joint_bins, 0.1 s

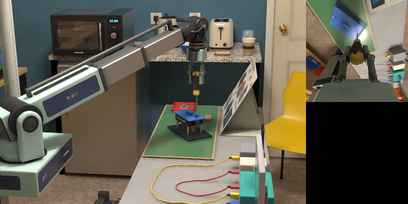R joints -47 106 175 175 1 -105 157, 577 577 262, -1 1 -100, 94 -34 -1, 32. Torso joints 580. Base. Camera 763 -1479 779, -17 94 -28, 98 17 -2

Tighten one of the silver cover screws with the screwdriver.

128 128 129 129 127 127 86 0 128 128 128 128
